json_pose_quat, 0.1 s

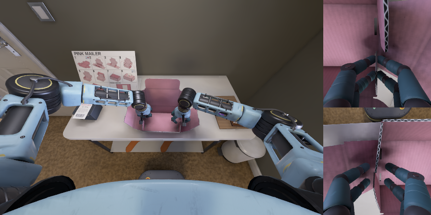R 441 -112 51, 5 0 -100, 4 100 0, 29, tips 19 -22 131, 19 24 131, -19 23 131, -19 -23 131. L 488 104 40, 25 -1 -97, 4 100 0, 0, tips 18 6 131, 19 -8 131, -19 -8 131, -19 6 131. Base. Head 0 55. Camera 123 0 636, 57 0 -82, 0 -100 0
{"right": {"position": [0.441, -0.112, 0.051], "rotation": [0.026, 0.018, 0.999, 0.001], "gripper": 0.029, "thumb": [0.019, -0.022, 0.131], "index": [0.019, 0.024, 0.131], "middle": [-0.019, 0.023, 0.131], "ring": [-0.019, -0.023, 0.131]}, "left": {"position": [0.488, 0.104, 0.040], "rotation": [0.127, 0.018, 0.992, -0.003], "gripper": 0.000, "thumb": [0.018, 0.006, 0.131], "index": [0.019, -0.008, 0.131], "middle": [-0.019, -0.008, 0.131], "ring": [-0.019, 0.006, 0.131]}, "base": [0.000, 0.000, 0.000], "head": [0.000, 0.962]}

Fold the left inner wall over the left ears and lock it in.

{"right": {"position": [0.442, -0.111, 0.043], "rotation": [0.028, 0.018, 0.999, 0.001], "gripper": 0.022, "thumb": [0.019, -0.018, 0.131], "index": [0.019, 0.020, 0.131], "middle": [-0.019, 0.018, 0.131], "ring": [-0.019, -0.019, 0.131]}, "left": {"position": [0.489, 0.104, 0.034], "rotation": [0.121, 0.019, 0.992, -0.002], "thumb": [0.019, -0.003, 0.126], "index": [0.019, 0.005, 0.125], "middle": [-0.019, 0.007, 0.124], "ring": [-0.019, -0.009, 0.124]}, "head": [-0.003, 0.961]}
